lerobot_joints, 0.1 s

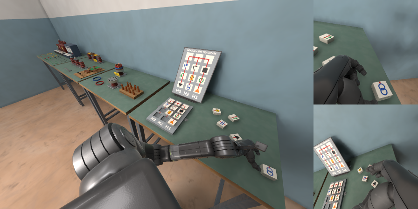R joints 74 41 -35 108 -90 73 -100, 461 -63 372, -22 87 -45, 97 14 -20, 96, tips 15 -12 123, 21 106 124, 4 106 125, -13 107 122, -28 104 102. L joints 23 13 -33 112 6 -64 83, 515 4 57, 30 -71 -64, -92 -39 0, 39, tips 15 -9 124, 15 -84 125, 6 -43 74, -10 -40 66, -21 -39 60. Torso joints 296. Base. Head 57 39. Camera 58 71 546, 40 65 -64, 84 -54 -3
{"right_j1.pos": 73.5, "right_j2.pos": 40.6, "right_j3.pos": -35.2, "right_j4.pos": 107.5, "right_j5.pos": -89.8, "right_j6.pos": 73.0, "right_j7.pos": -99.8, "right_grip.pos": 100, "right_thumb_x.pos": 14.9, "right_thumb_y.pos": -12.0, "right_thumb_z.pos": 123.1, "right_index_x.pos": 21.1, "right_index_y.pos": 105.7, "right_index_z.pos": 124.2, "right_middle_x.pos": 3.9, "right_middle_y.pos": 106.3, "right_middle_z.pos": 125.3, "right_ring_x.pos": -12.5, "right_ring_y.pos": 106.7, "right_ring_z.pos": 121.6, "right_little_x.pos": -28.2, "right_little_y.pos": 104.4, "right_little_z.pos": 102.2, "left_j1.pos": 23.0, "left_j2.pos": 13.0, "left_j3.pos": -33.3, "left_j4.pos": 112.3, "left_j5.pos": 6.4, "left_j6.pos": -64.2, "left_j7.pos": 82.5, "left_grip.pos": 41, "left_thumb_x.pos": 15.0, "left_thumb_y.pos": -9.3, "left_thumb_z.pos": 124.3, "left_index_x.pos": 15.1, "left_index_y.pos": -84.1, "left_index_z.pos": 125.4, "left_middle_x.pos": 6.1, "left_middle_y.pos": -43.4, "left_middle_z.pos": 73.9, "left_ring_x.pos": -9.8, "left_ring_y.pos": -40.0, "left_ring_z.pos": 66.0, "left_little_x.pos": -21.5, "left_little_y.pos": -39.3, "left_little_z.pos": 59.6, "t1.pos": 295.9, "forward.pos": 0.0, "left.pos": 0.0, "turn_left.pos": 0.0, "pan.pos": 57.2, "tilt.pos": 38.9}

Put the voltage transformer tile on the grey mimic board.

{"right_j1.pos": 73.6, "right_j2.pos": 40.6, "right_j3.pos": -35.2, "right_j4.pos": 107.5, "right_j5.pos": -89.7, "right_j6.pos": 73.0, "right_j7.pos": -99.8, "right_grip.pos": 100, "right_thumb_x.pos": 14.9, "right_thumb_y.pos": -12.0, "right_thumb_z.pos": 123.1, "right_index_x.pos": 21.1, "right_index_y.pos": 105.6, "right_index_z.pos": 124.3, "right_middle_x.pos": 3.9, "right_middle_y.pos": 106.3, "right_middle_z.pos": 125.3, "right_ring_x.pos": -12.6, "right_ring_y.pos": 106.7, "right_ring_z.pos": 121.6, "right_little_x.pos": -28.2, "right_little_y.pos": 104.3, "right_little_z.pos": 102.2, "left_j1.pos": 23.6, "left_j2.pos": 12.4, "left_j3.pos": -34.3, "left_j4.pos": 111.3, "left_j5.pos": 5.7, "left_j6.pos": -64.4, "left_j7.pos": 82.9, "left_grip.pos": 41, "left_thumb_x.pos": 15.2, "left_thumb_y.pos": -9.2, "left_thumb_z.pos": 124.2, "left_index_x.pos": 15.2, "left_index_y.pos": -84.2, "left_index_z.pos": 125.4, "left_middle_x.pos": 6.1, "left_middle_y.pos": -43.4, "left_middle_z.pos": 74.1, "left_ring_x.pos": -9.8, "left_ring_y.pos": -40.0, "left_ring_z.pos": 66.2, "left_little_x.pos": -21.3, "left_little_y.pos": -39.4, "left_little_z.pos": 59.5, "t1.pos": 295.8, "forward.pos": 0.0, "left.pos": -0.1, "turn_left.pos": 0.0, "pan.pos": 57.1, "tilt.pos": 38.9}
